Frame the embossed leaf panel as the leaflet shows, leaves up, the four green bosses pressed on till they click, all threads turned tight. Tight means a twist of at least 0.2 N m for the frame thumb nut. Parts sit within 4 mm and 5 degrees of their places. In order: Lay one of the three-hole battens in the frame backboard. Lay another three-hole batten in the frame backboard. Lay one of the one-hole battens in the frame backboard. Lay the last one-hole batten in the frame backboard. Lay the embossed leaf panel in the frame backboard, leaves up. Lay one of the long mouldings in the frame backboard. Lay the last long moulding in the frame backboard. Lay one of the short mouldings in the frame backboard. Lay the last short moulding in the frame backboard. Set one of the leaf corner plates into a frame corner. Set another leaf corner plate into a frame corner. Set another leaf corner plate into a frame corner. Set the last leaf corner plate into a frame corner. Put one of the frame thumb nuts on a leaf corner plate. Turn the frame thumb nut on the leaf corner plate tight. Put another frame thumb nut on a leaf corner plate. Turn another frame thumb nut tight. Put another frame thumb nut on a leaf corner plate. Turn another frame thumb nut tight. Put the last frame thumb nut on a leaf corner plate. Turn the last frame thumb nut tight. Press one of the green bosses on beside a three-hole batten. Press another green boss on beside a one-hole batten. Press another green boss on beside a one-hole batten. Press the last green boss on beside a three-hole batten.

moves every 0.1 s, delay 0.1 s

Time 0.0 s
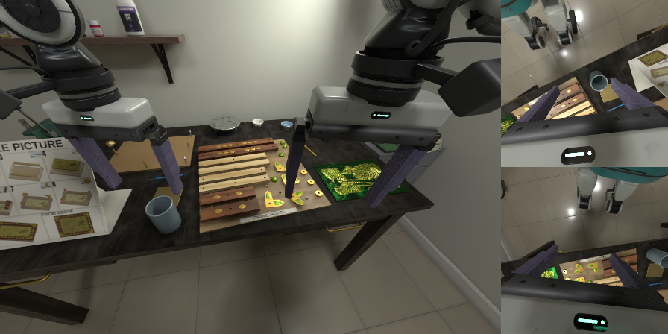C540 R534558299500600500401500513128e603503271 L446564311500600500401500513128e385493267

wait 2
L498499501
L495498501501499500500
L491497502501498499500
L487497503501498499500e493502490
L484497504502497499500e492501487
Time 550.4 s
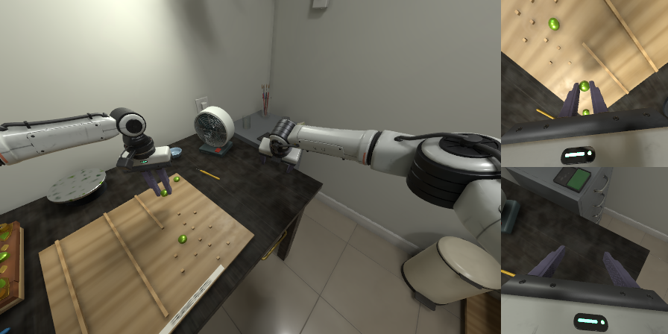C540 R526612385507585552593514466096e569537294 L418612344500600501403500477025e376534279

L454501457
L454501457499501500500
L453501457499502500500
L453501457
L454501457499501501500
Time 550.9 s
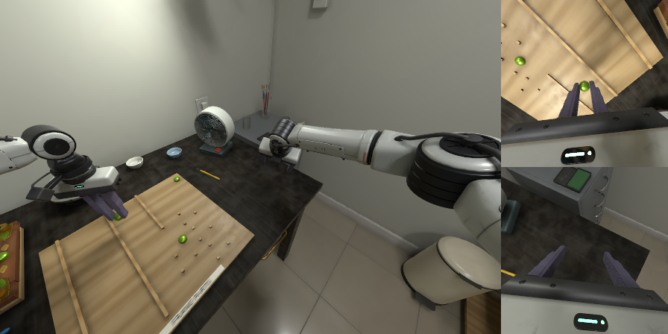C540 R526612385507585552593514466096e569537294 L392613320501600501402501479025e363538248

L454500457e496509445
L453500457500501500500e500511447
L454501457499502500500e504510450
L454501457e507507454
L454501458500501501500
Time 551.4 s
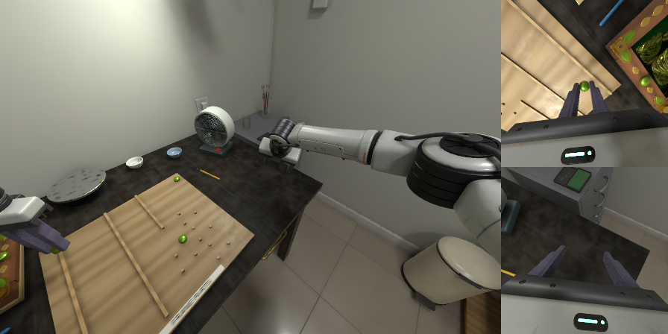C540 R526612385507585552593514466096e569537294 L369613299501600500402501482025e362543223

L453501457500501501500
L453500457499501501500
L453500458499501501500e510501473
L454500458e509504479
L455500458500501500500
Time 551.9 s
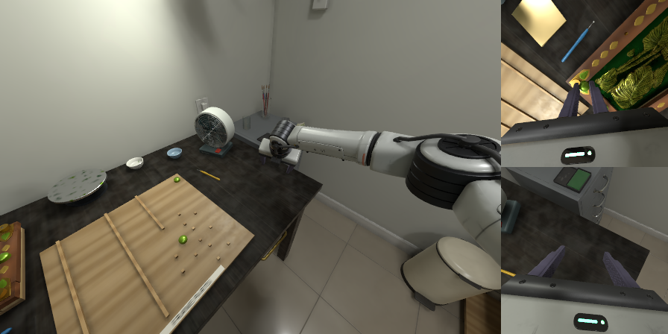C540 R526612385507585552593514466096e569537294 L340613272500600500401500484025e369544201

L457500460
L464500467499501501500
L473500476
L485500487
hold
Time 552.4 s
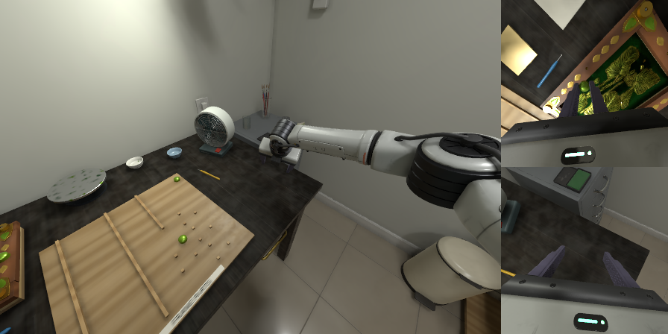C540 R526612385507585552593514466096e569537294 L321613254501600500401501485025e370543198

hold
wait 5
L500500501
hold
hold
hold
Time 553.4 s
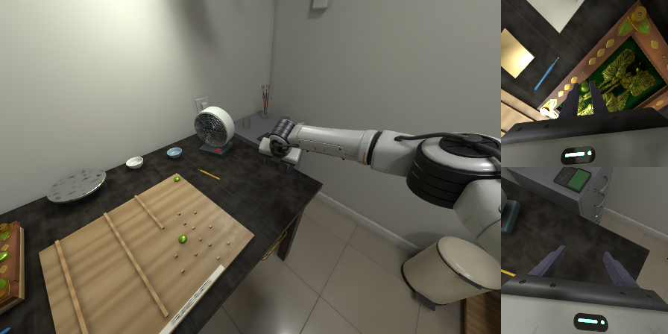C540 R526612385507585552593514466096e569537294 L321613254500600500401500485025e370543198

L501500490
L502501480
L502505482
L502510489
L501510495e504507495
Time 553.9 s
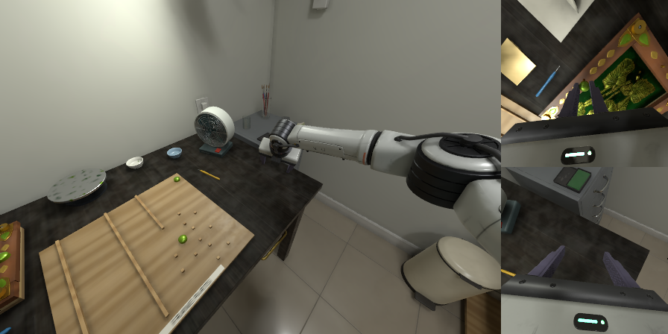C540 R526612385507585552593514466096e569537294 L322615247500600500401500485025e373544193

L500508498
L500506500
L500506500
L500505500
L500504500
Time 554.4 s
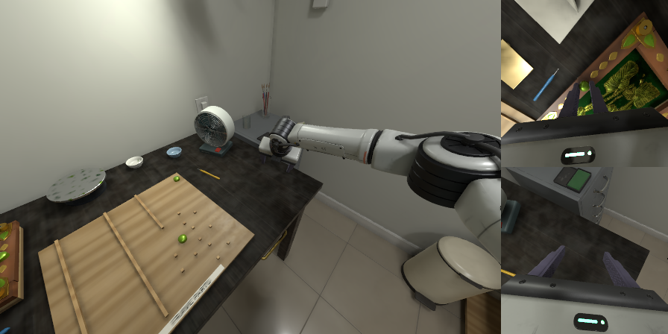C540 R526611385507585552593514466096e569537294 L322618247500600500401500485025e373545193

hold
hold
hold
L500503500
L500507500
L500509500
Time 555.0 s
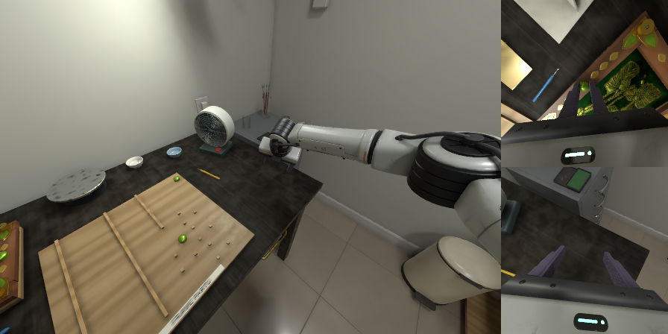C540 R526611385507585552593514466096e569537294 L322620247500600500401500485025e373546193

L500512500
L500512500
hold
hold
L500505500
L500499501
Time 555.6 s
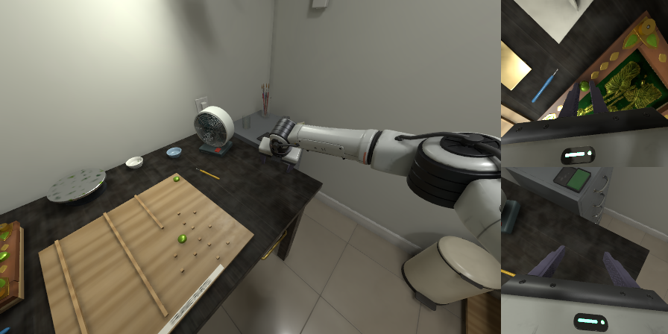C540 R526612385506585552593514466096e569537295 L321620247500600500401499485025e373546193

L500497501
hold
hold
hold
L500497501501500500510
hold
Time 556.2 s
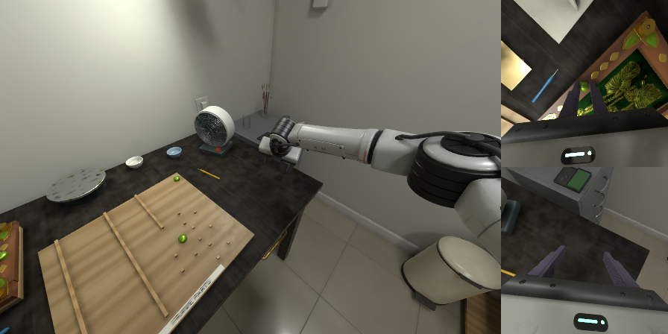C540 R526611385507585552593514466096e570537294 L322620247500600500401500485025e374545193

hold
hold
hold
hold
hold
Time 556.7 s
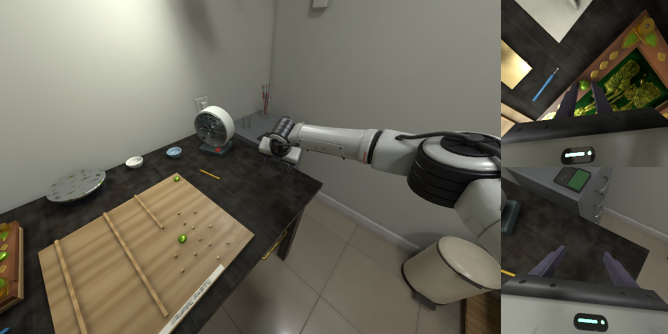C540 R526611385507585552593514466096e569537294 L322619247500600500401500485035e374545193

hold
hold
hold
L500500499
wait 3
L501489505500500500504
L503480512
L508483528499498500500
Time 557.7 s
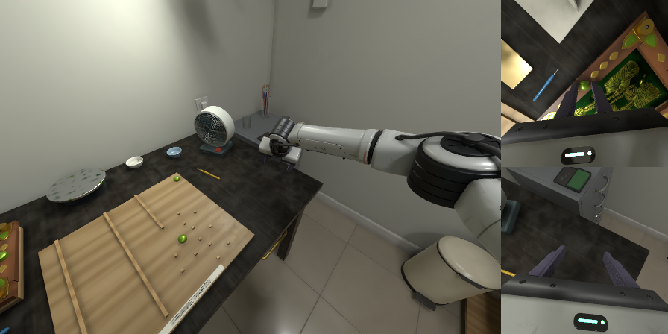C540 R526611385507585552593514466096e569537294 L322616248500600501401500485035e373544193

L511491545499496500500e487499524
L513497554500495500500e485502531
L514500556500494500500e484499537
L515501557500494500500e485499541
L515501558501494500500
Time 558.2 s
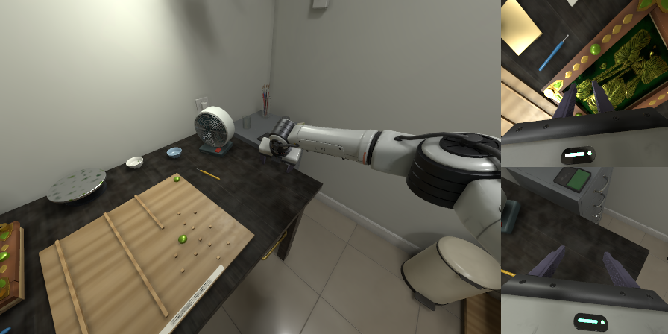C540 R526612385507585552593514466096e569537294 L329613275500600499403500476039e365544212

L514501556501494500500
L513501552500495500500
L511501543500496500500
L508501532
L504500517
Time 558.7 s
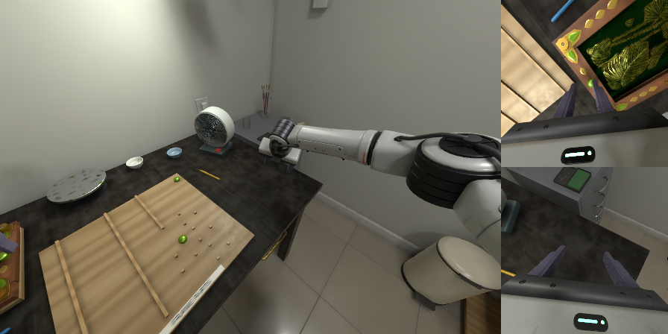C540 R526612385507585552593514466096e569537294 L336614301500600499405500467039e361541231

L501500505501500500500
hold
hold
B500500497
B500500488
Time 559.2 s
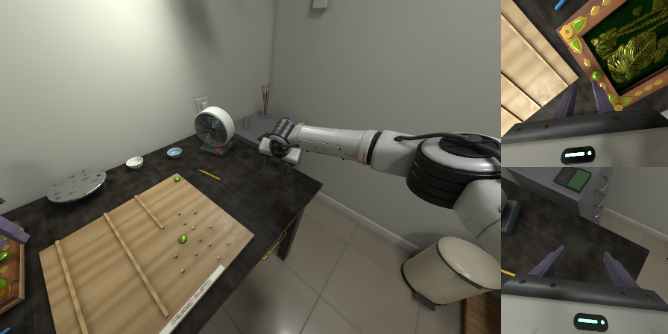C540 R526612385507585552593514466096e569537294 L337614305500600500406500467039e361540234

B500500475
R501500500 L501499501 B500500462
R502500500 L501499502 B500500451
B500500442
R501500500 L501500501 B500500435
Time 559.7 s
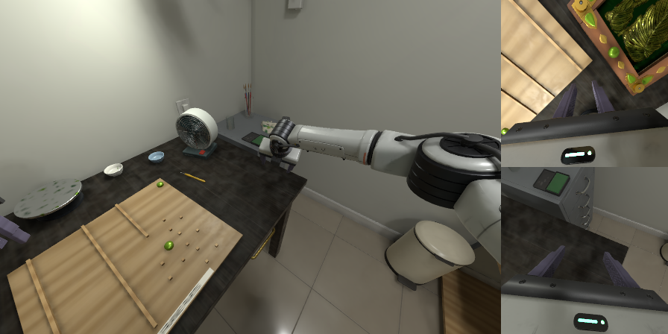C540 R526612385507585552593514466096e570537294 L337614305500600500406500467039e361540235

B500500430
R501500500 B500500427
B500500427
B499500429
B499500434
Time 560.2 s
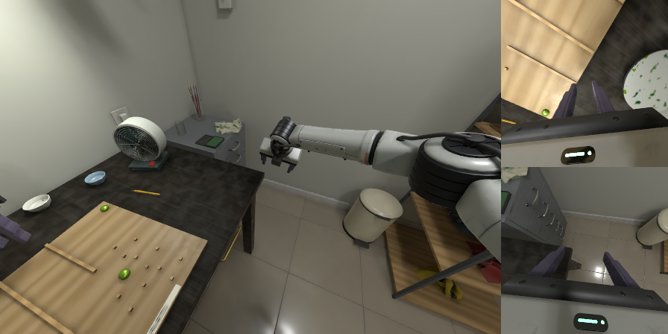C540 R527612385506585552593514466096e572537292 L337614306500600500406500467039e362540238

B500500441
R499500500 B500500451
B500500461
L499500499 B500500473
R499500500 L499500498 B500500486
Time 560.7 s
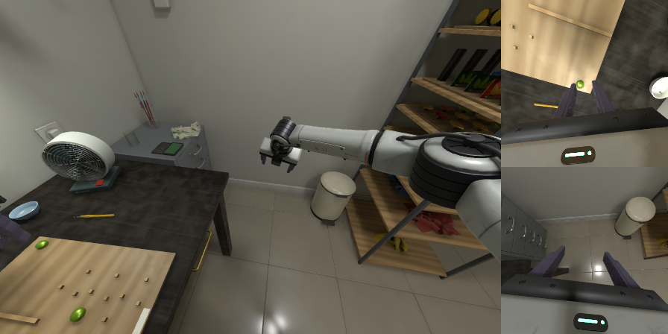C540 R526612385506585552593514466096e570537294 L337614306500600500406500467039e362540236

R498500500
L499500499
hold
L500500500
hold
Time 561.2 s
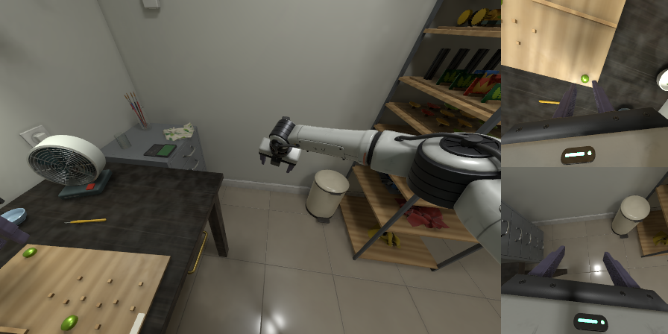C540 R526612385507585552593514466096e569537294 L337614305500600500406500467039e361540234

hold
L499512499
L499523498
L499526499
L499523500
L499519500
